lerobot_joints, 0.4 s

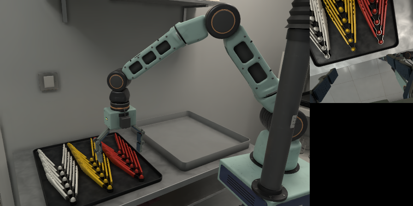R joints -65 32 -5 96 3 52 49, 281 454 161, 0 0 -100, 17 -99 0, 138. Torso joints 426. Base. Camera -470 635 614, 88 -36 -31, -37 -93 3
{"j1.pos": -65.0, "j2.pos": 32.0, "j3.pos": -5.3, "j4.pos": 95.7, "j5.pos": 3.5, "j6.pos": 52.1, "j7.pos": 48.9, "grip.pos": 100, "t1.pos": 425.6, "forward.pos": 0.0, "left.pos": 0.0, "turn_left.pos": 0.0}

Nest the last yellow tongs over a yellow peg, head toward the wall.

{"j1.pos": -65.2, "j2.pos": 28.4, "j3.pos": -5.2, "j4.pos": 102.0, "j5.pos": 3.2, "j6.pos": 49.5, "j7.pos": 48.6, "grip.pos": 100, "t1.pos": 425.6, "forward.pos": 0.0, "left.pos": 0.0, "turn_left.pos": 0.0}
